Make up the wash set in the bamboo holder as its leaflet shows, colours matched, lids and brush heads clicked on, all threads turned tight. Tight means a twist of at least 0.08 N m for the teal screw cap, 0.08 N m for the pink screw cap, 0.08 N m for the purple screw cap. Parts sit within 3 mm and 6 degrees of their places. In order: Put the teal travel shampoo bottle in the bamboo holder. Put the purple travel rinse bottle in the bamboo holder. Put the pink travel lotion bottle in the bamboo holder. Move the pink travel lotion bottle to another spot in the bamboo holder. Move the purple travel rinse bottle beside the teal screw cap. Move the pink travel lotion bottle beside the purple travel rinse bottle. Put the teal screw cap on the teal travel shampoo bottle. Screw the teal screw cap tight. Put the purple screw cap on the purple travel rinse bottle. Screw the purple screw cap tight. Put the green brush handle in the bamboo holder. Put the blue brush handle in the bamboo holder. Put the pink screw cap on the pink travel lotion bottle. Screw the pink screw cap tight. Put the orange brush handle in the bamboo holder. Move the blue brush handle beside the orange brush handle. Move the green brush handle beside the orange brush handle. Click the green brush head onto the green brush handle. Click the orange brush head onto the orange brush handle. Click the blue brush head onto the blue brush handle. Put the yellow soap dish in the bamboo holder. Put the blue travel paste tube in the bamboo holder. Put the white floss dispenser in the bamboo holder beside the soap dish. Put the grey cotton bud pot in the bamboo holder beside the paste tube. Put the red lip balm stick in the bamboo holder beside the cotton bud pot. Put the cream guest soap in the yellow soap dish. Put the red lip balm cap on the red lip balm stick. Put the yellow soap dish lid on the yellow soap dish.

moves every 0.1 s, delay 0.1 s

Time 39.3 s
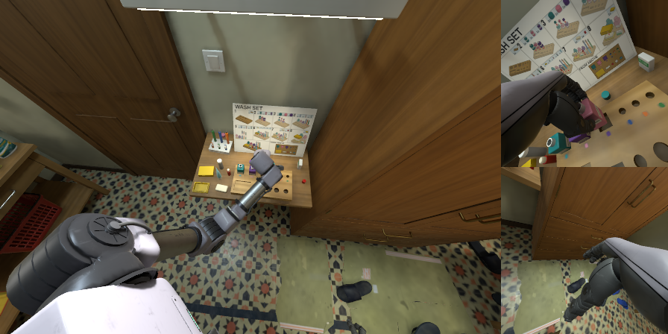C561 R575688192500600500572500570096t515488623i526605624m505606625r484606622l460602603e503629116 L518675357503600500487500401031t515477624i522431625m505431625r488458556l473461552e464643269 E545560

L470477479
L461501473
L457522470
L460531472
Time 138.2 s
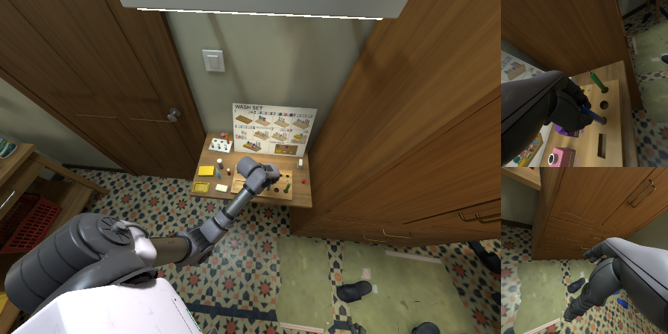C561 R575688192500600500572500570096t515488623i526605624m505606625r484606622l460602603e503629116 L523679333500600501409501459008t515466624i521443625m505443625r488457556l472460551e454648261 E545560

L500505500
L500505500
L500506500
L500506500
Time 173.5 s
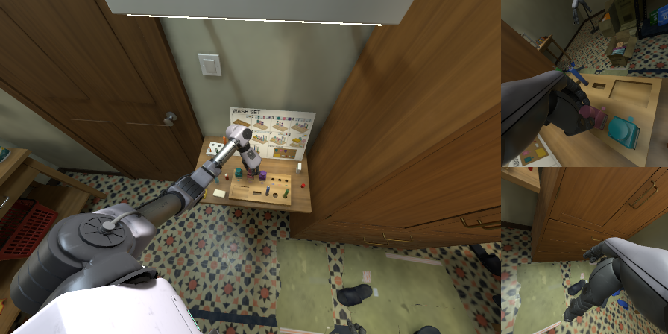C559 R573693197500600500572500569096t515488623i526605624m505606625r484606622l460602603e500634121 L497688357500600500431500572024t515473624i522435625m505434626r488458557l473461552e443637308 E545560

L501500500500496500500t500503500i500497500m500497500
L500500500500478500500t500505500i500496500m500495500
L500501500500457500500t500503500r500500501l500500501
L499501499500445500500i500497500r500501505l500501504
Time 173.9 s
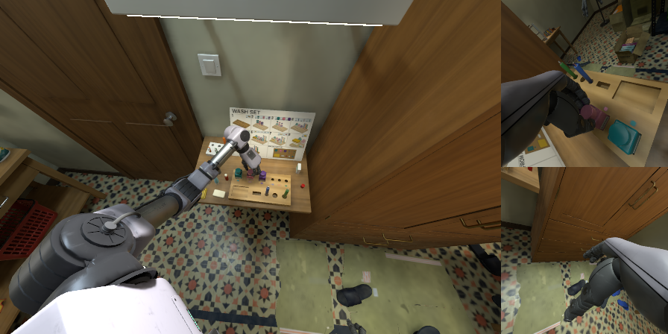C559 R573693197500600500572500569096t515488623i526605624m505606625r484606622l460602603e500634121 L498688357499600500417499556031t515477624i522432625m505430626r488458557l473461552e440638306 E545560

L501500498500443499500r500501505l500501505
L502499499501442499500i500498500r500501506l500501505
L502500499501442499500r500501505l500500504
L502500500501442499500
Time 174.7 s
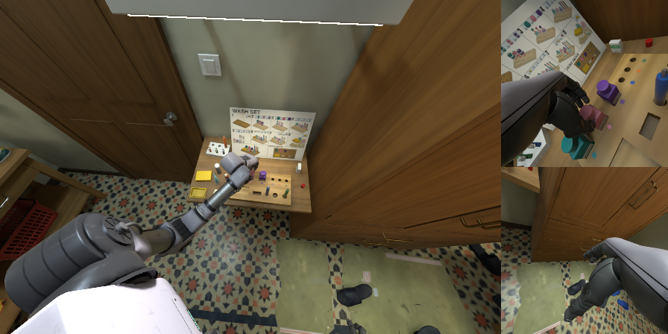C559 R573693197500600500572500569096t515488623i526605624m505606625r484606622l460602603e500634121 L498688357501600499448499415034t515478624i523429625m505429626r489460566l473462559e434652275 E545560

L502500501501443501500
L502500501501443501500
L501499501501443502500
L501499501501442502500
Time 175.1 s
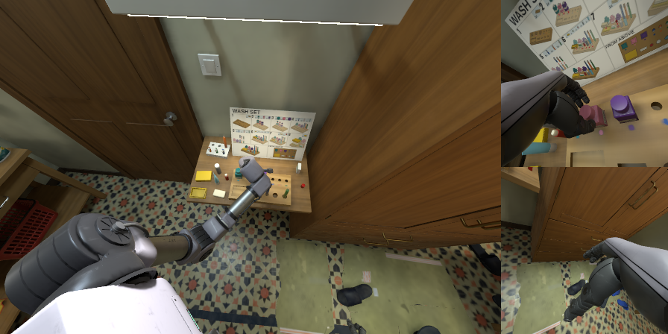C559 R573693197500600500572500569096t515488623i526605624m505606625r484606622l460602603e500634121 L499689357501600499526499403034t515478624i523429625m505429626r489460566l473462559e453652269 E545560

L500499502500445501500
L499499502500461501500
L499498501500478502500
hold
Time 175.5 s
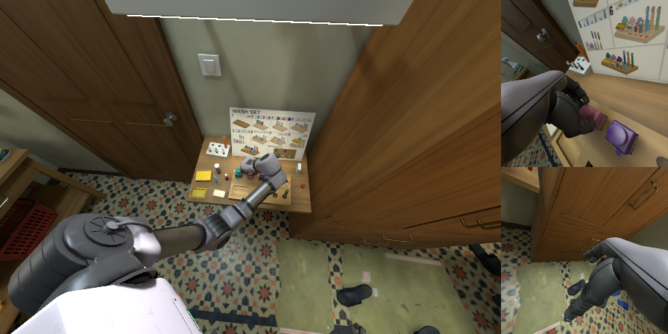C559 R573693197500600500572500569096t515488623i526605624m505606625r484606622l460602603e500634121 L499688358501600500579500439034t515478624i523429625m505429626r489460566l473462559e467646277 E545560

hold
L500500500500500500500
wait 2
L500501500t500499500i500501500m500502499
L500502500t500496500i500504500m500506499
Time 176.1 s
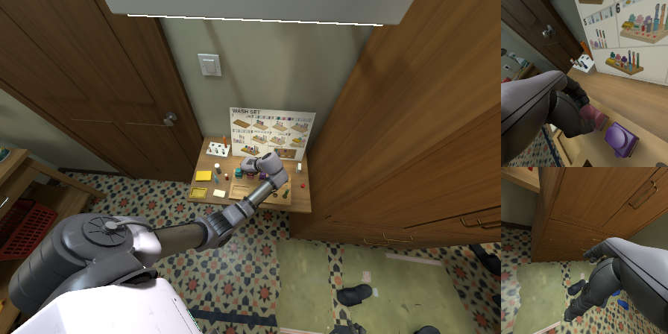C559 R573693197500600500572500569096t515488623i526605624m505606625r484606622l460602603e500634121 L499688358500600500581500442034t515478624i523429625m505429626r489460566l473462559e469645278 E545560

Lt500496500m500505500
Lt500496500i500504500m500504500
Lt500496500i500504500m500504500
Li500504500m500501500
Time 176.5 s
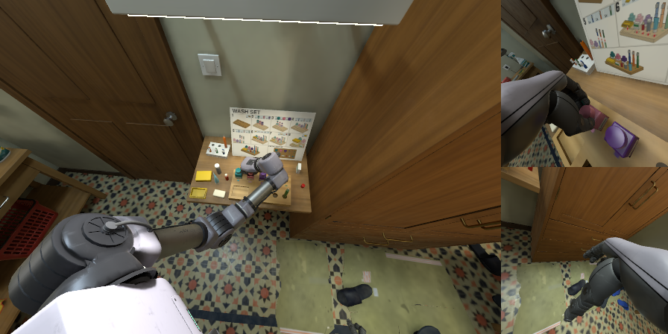C559 R573693197500600500572500569096t515488623i526605624m505606625r484606622l460602603e500634121 L499688358500600500581500442025t515474624i522433625m505434625r489460566l473462559e469645278 E545560

Lt500501500i500504500
L500500500500504500500i500502500
L500500499500523500500t501492498i500502499m500504498r500500499
L500501498499544500500t501485497i500504499m500506498r500500497l500500497
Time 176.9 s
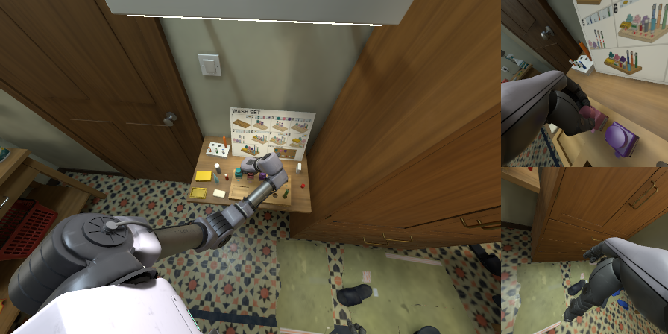C559 R573693197500600500572500569096t515488623i526605624m505606625r484606622l460602603e500634121 L499688358500600500578500438024t515474624i522436625m505434625r489460566l473462559e469645278 E545560

L499501498500556500500t501487497i500503499
L499500499500559500500t500488497i500505499m500507498r500500497
L499500499500558500500t500487496i500506498m500509497r500500497l500500498
L499500499501558499500t500485496i499507498l500500498
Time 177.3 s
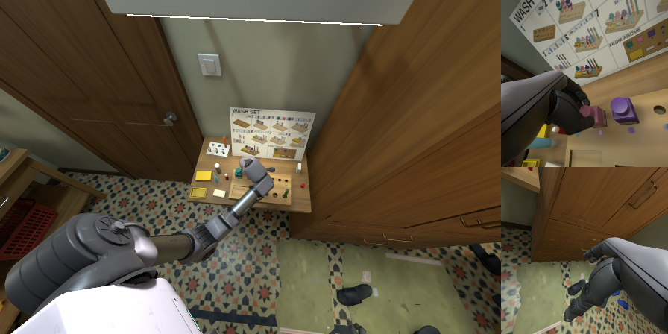C559 R573693197500600500572500569096t515488623i526605624m505606625r484606622l460602603e501634121 L499689357499600499512499401021t516471624i522436625m505435625r489460562l473462556e455651269 E545560

L499500499501558499500t500483495i499508498m500510496r500500497l500500498
L499500499500560499500l500499498
L499500500499560499500r500499497l500499498
L498500500499558499500i500506498l500499498
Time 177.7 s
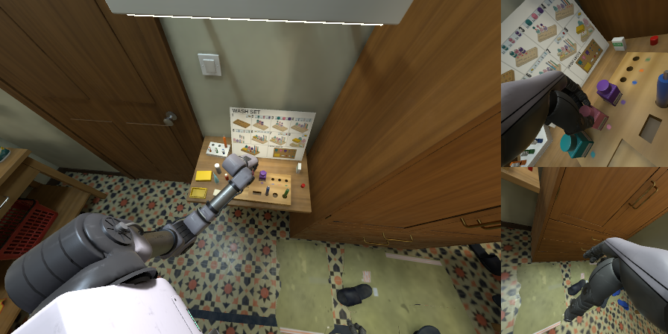C559 R573693197500600500572500569096t515488623i526605624m505606625r484606622l460602603e501634121 L499689357499600500434499424020t515471624i522437625m505435625r489460559l473461553e436653274 E545560

L498500500499558499500
L499500500499558499500r500499498l500499498
L499500501499558499500
L499500501499559499500
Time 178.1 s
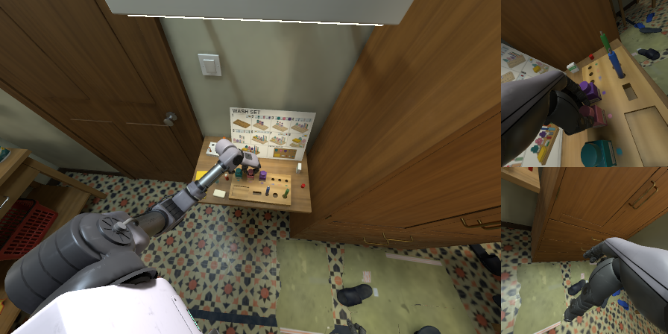C559 R573693197500600500572500569096t515488623i526605624m505606625r484606622l460602603e501634121 L498689356499600501400499496020t515471624i522437625m505435625r488458556l472460551e425646291 E545560

L499500502499559499500
L499500501499555499500t501487496i500505498m500507497r500499500
L500499500498537500500t500496499i500502499m500503499
Lt500501500i500499500m500499500r500501500
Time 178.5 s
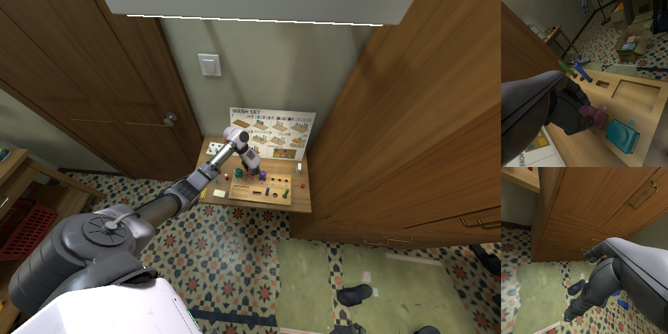C559 R573693197500600500572500569096t515488623i526605624m505606625r484606622l460602603e500634121 L498689357501600501427500568020t515471624i522437625m505435625r488458556l472460551e439639306 E545560

Lr500501500
L500501500500500500500i500499500m500499500
L500500500t500501500i500499500m500499500
L500500500500496500500t500503500i500497500m500497500
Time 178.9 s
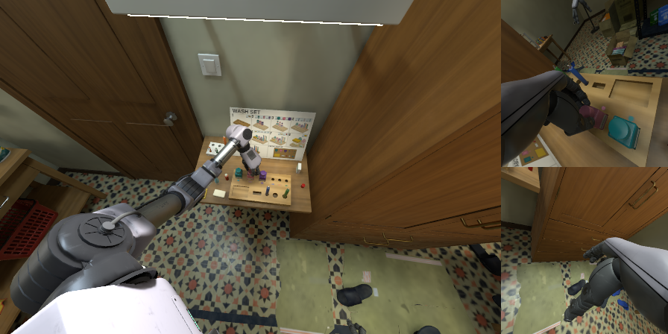C559 R573693197500600500572500569096t515488623i526605624m505606625r484606622l460602603e500634121 L498689357500600500431500572024t515473624i522436625m505433625r488458556l472460551e443637308 E545560

L500500499500477500500t500505500i501494500m500495500r500501503l500501503
L501500499500457500500m500496500r500501505l500501504
L499501498500446500500m500498500r500501507l500501505
L500501499500442499500r500501506l500501505
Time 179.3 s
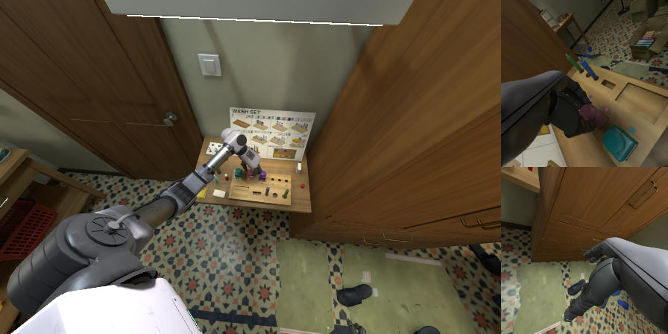C559 R573693197500600500572500569096t515488623i526605624m505606625r484606622l460602603e501634121 L498689357499600500408499539033t515477624i523430625m505428625r489459560l473461554e435640304 E545560

L502500500500443499500i500499501r500500505l500501504
L502499500501443499500r500500503l500501503
L502499500501443499500
L502500500501442500500
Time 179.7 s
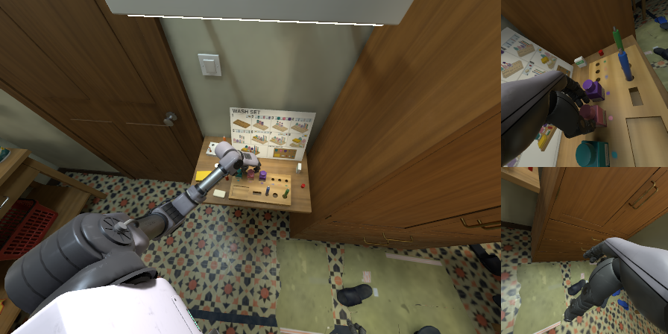C559 R573693197500600500572500569096t515488623i526605624m505606625r484606622l460602603e501634121 L498689357500600499408499460035t515478624i523428626m505428625r489460566l473462559e425648289 E545560

L502500500501442500500
L502499501501443501500
L501499501501443501500
L501499501501442501500
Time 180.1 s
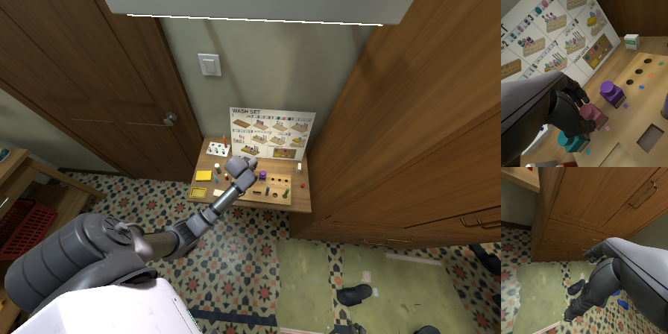C559 R573693196500600500572500569096t515488623i526605624m505606625r484606622l460602603e500634121 L498689357501600499465499406035t515478624i523429626m505428625r489460566l473462559e438653272 E545560

L501500501501441501500
L501500501501442502500
L501499502501442502500
L501498502501445501500
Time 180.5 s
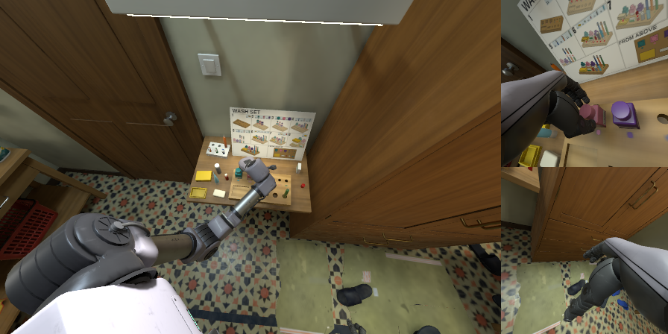C559 R573693197500600500572500569096t515488623i526605624m505606625r484606622l460602603e500634121 L499689357501600500544499410035t515478624i523429626m505428625r489460566l473462559e457651270 E545560

L500498501500460501500
L499499500500478501500
hold
L499500500500498501500
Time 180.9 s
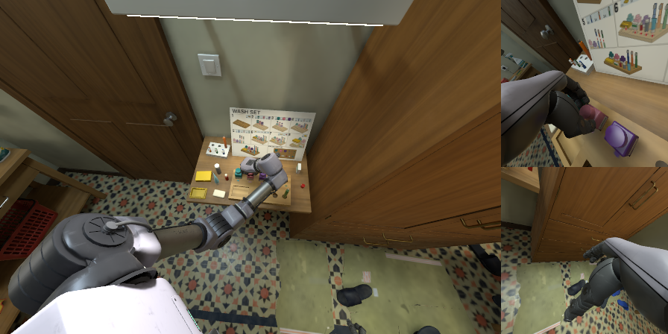C559 R573693197500600500572500569096t515488623i526605624m505606625r484606622l460602603e500634121 L499689357501600501581500441035t515478624i523429626m505428625r489460566l473462559e468645278 E545560

hold
hold
hold
hold
L501500500t500497500i500505500m500504500
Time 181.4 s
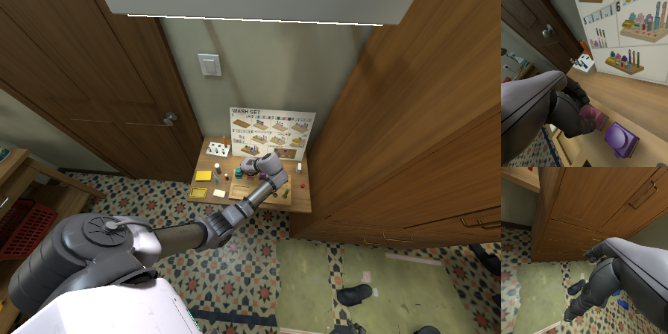C559 R573693197500600500572500569096t515488623i526605624m505606625r484606622l460602603e500634121 L498689358500600501581500442035t515478624i523429626m505428625r489460566l473462559e469645278 E545560

Lt500496500i499507500m500505500
Lt500496500i499507499m500505500
Lt500496500i499507499m500505500
Lt500497500i499506500m500505500
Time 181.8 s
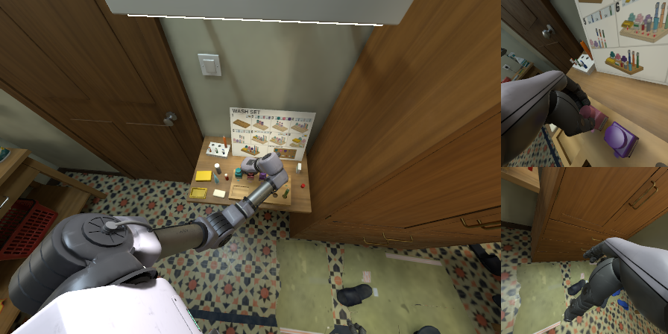C559 R573693197500600500572500569096t515488623i526605624m505606625r484606622l460602603e500634121 L499689358500600501581500442025t515474624i522435625m505434625r489460566l473462559e469645278 E545560

Lt500501500i500499500m500505500
Lt500493499i500502499m500503499
L500500500499504500500t502480494i499509497m500507496r500500498l500500498
L501501500499522500500t502474492i499512496m500510495r500500497
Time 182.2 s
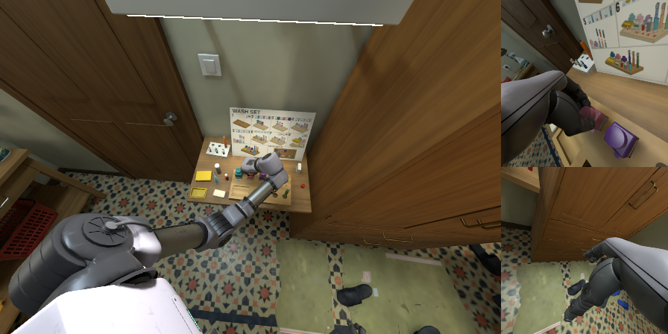C559 R573693197500600500572500569096t515488623i526605624m505606625r484606622l460602603e500634121 L499689358500600500581500441022t515474624i522437625m505436626r489460566l473462559e469645278 E545560

L500501499500542500500t502477492r500500497l500500497
L499501497500552500500t502476492i499513496m500513495r500500497
L499500498500554500500t502473490i499515495m500514494r500500497l500500498
L500500500500555499500t503470488i499517494m500516493r500500497l500500498
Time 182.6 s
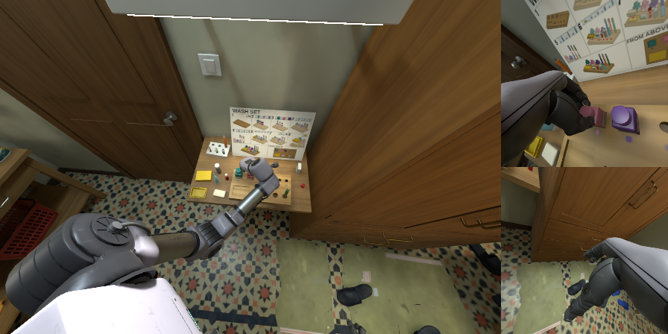C559 R573693196500600500572500569096t515488623i526605624m505606625r484606622l460602603e501634121 L499689357499600499537500407020t515471624i522438625m505436625r489460562l473462556e460650271 E545560

L500500499501556499500t503468487m500516493r500500497l500500498
L499500498501557499500r500499497l500499498
L499500499500556499500l500499498
L499500500500555499500
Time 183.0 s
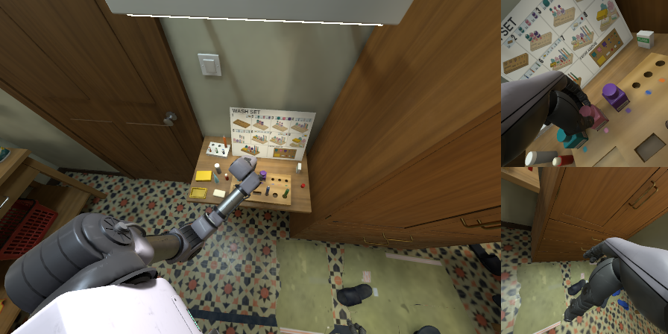C559 R573693197500600500572500569096t515488623i526605624m505606625r484606622l460602603e501634121 L499689357499600500460500408019t515471624i522438625m505436625r488459558l473462553e443653270 E545560

L498500500500556499500m500517492r500499498l500499498
L498500499499555499500
L498499500499554500500
L499499501499545499500
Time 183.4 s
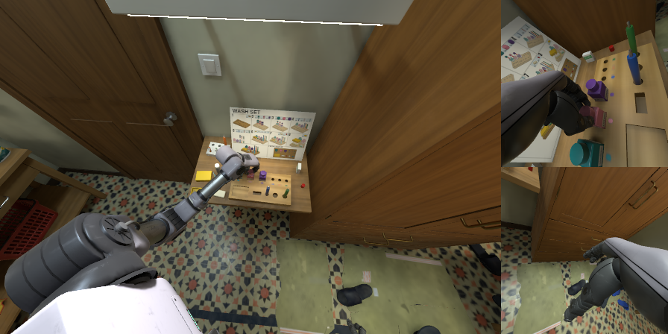C559 R573693197500600500572500569096t515488623i526605624m505606625r484606622l460602603e501634121 L498689356499600500407499463019t515471624i522438625m505436625r488458556l472461551e427650284 E545560

L499499501499535499500
L499500500499529499500
L500500500499528500500
L500499501500527500500
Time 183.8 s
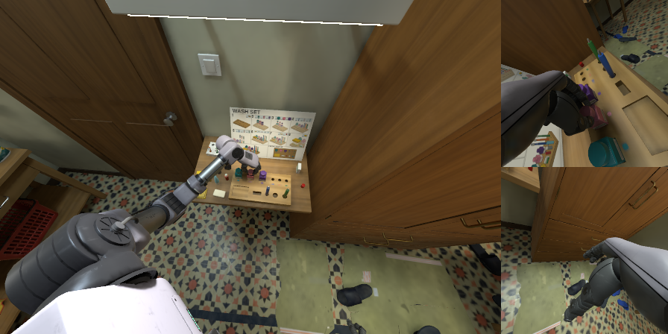C559 R573693197500600500572500569096t515488623i526605624m505606625r484606622l460602603e500634121 L498689356500600500401500512019t515471624i522438625m505436625r488458556l472461551e426644296 E545560

L499499501500528500500
L499499501499528500500
L500500501499528500500
L500500501500527500500
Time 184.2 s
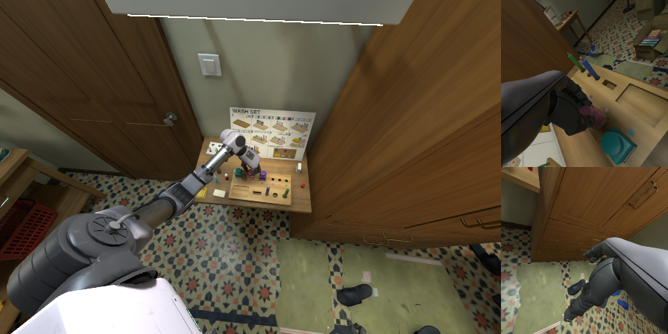C559 R573693197500600500572500569096t515488623i526605624m505606625r484606622l460602603e500634121 L498689357500600500413500549019t517471624i522438625m505437625r488458556l472461551e433641303 E545560

L500499501500525500500
L500499500500517500500
L500500500500499500500t497469487i499518493m500515493r500499500l500499500
hold
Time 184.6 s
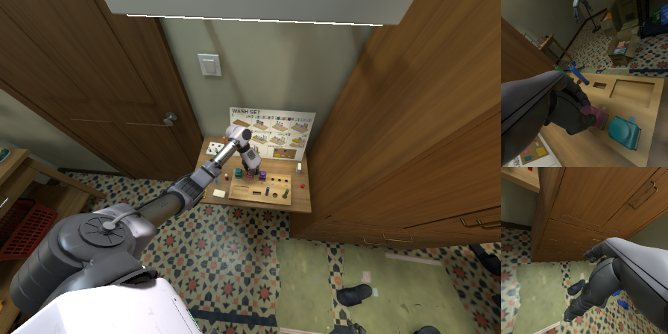C559 R573693197500600500572500569096t515488623i526605624m505606625r484606622l460602603e500634121 L498689357501600500430500571018t521470624i522438625m505438625r488458556l472461551e442637308 E545560

hold
hold
hold
L500500500500510500500t496470487
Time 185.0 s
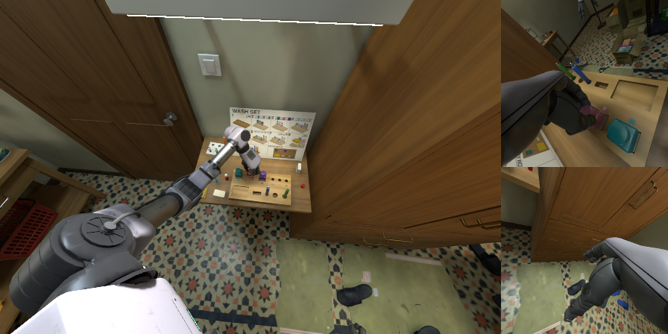C559 R573693197500600500572500569096t515488623i526605624m505606625r484606622l460602603e500634121 L498689357500600500425500567018t519470624i522438625m505437625r488457556l472460551e441638307 E545560

L500500501500518500500
L500500501500515500500
L500500500t494470488
L500500500500498500500
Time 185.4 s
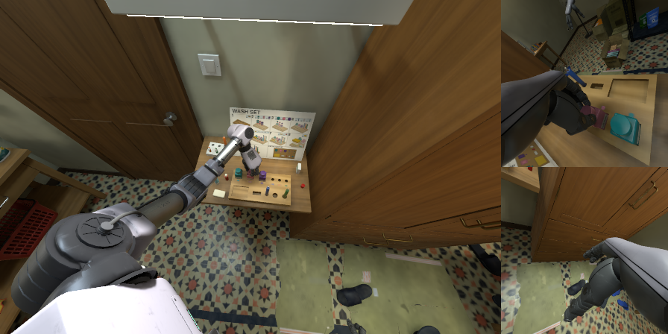C559 R573693197500600500572500569096t515488623i526605624m505606625r484606622l460602603e500634121 L498689357501600500437500578017t520470624i522438625m505438625r488457556l472460551e445636309 E545560

hold
Lt492470487
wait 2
Lt496480493i499512496m500510496
Lt499495499i500503499m500503499
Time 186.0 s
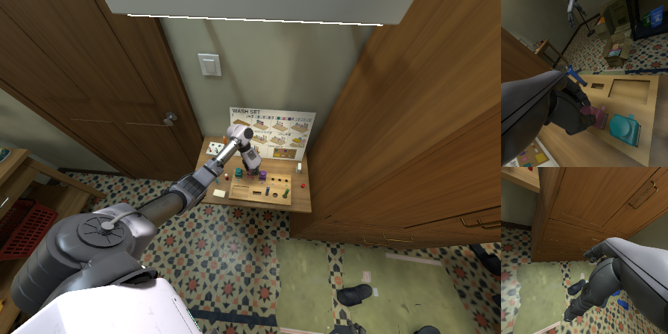C559 R573693197500600500572500569096t515488623i526605624m505606625r484606622l460602603e500634121 L498689357501600500435500576018t519470624i522438625m505437625r488457556l472460551e445636308 E545560

Lt500501500i500499500m500500499
Lm500499500
Lt498501500m500499500
Li500500499m500499500
L499500500500500500500t498503500i500497500m500497500
